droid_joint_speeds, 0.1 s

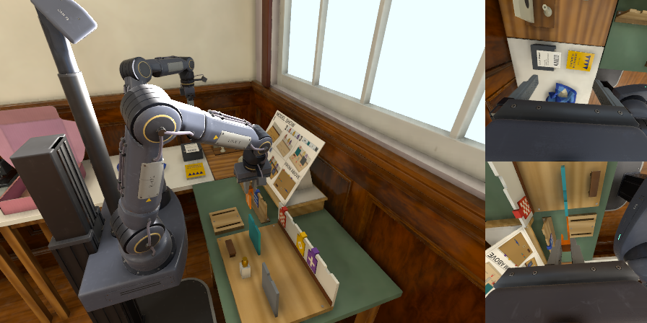R joints -22 18 -8 105 0 57 105, 414 -92 215, 0 30 -95, -100 0 0, 16. L joints 19 7 -28 72 -10 87 -47, 312 559 322, 0 0 -100, 0 -100 0, 110. Torso joints 521. Base. Camera 190 -758 719, 25 83 -49, 95 -31 -3

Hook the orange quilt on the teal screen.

[0.26, -0.16, -0.11, 0.16, 0.01, -0.02, -0.38, 0.89, 0.00, 0.01, 0.00, -0.01, 0.00, 0.00, 0.00, 0.00, 0.000, 0.000, 0.000, 0.00]
